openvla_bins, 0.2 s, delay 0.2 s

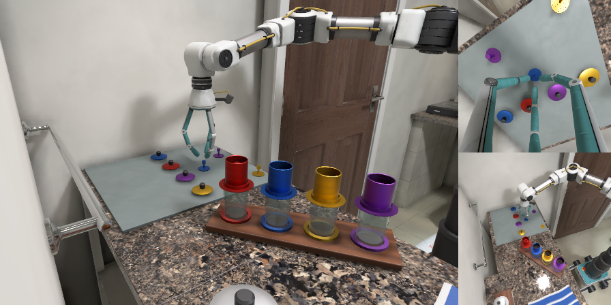R -81 1 947, -1 93 36, -41 32 -85, 24, tips 0 -18 199, 16 9 200, -15 9 200. Base. Camera 1310, 1 -94 -35

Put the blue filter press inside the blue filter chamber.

128 132 129 128 128 128 35 128 128 128 128 128 128 128 128 128 128 128 128
